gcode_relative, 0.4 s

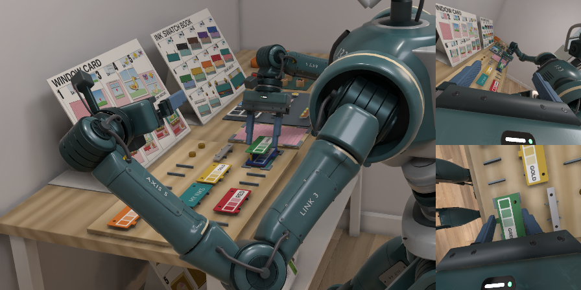R 364 -177 63, -1 43 -90, 100 1 0, 55. L 390 317 311, 8 -99 -7, -94 -10 33, 110. Base. Camera -123 1216 652, 37 -85 -37, -92 -38 -5

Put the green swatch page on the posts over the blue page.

T1 G91 G1 X-0.5 Y1.3 Z-1.2 A0.0 B0.0 C0.3 S49.1
